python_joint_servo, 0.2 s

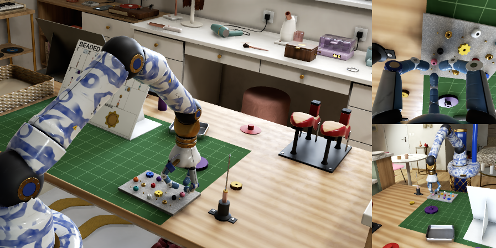R joints 23 49 3 85 -3 45 -71, 563 -193 40, 1 0 -100, 61 79 1, 21, tips 0 -19 133, 16 10 133, -16 9 132. Torso joints 541. Camera -620 -546 815, 87 26 -42, 32 -95 7
arm.servo_j([0.397, 0.863, 0.044, 1.485, -0.045, 0.781, -1.246])
arm.gripper.move(0.021)
arm.move_thumb(0.000, -0.019, 0.133)
arm.move_index(0.016, 0.010, 0.133)
arm.move_middle(-0.016, 0.009, 0.132)
torso.move(0.541)

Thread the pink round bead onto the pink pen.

arm.servo_j([0.394, 0.883, 0.044, 1.480, -0.046, 0.766, -1.243])
arm.move_index(0.017, 0.009, 0.132)
arm.move_middle(-0.016, 0.010, 0.132)
